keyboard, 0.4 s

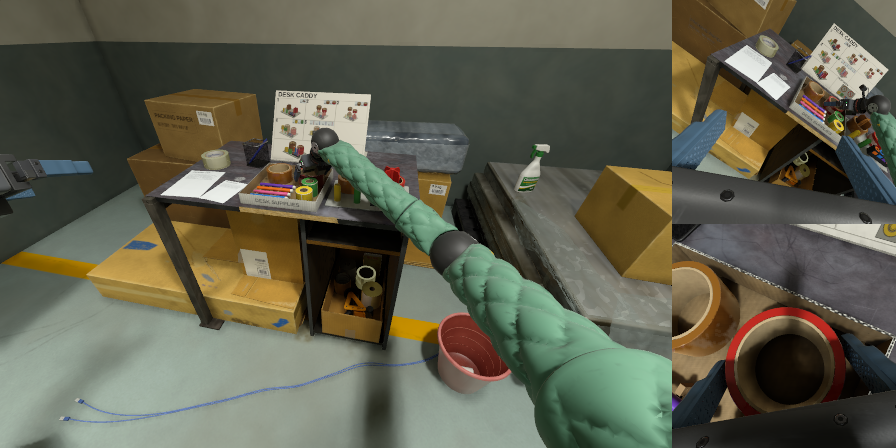R -94 450 942, -29 79 55, 88 0 48, 110. L -457 199 393, 8 38 92, 94 -33 5, 110. Base. Camera 487, 0 59 81, 100 0 0

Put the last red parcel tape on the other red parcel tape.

R> x24
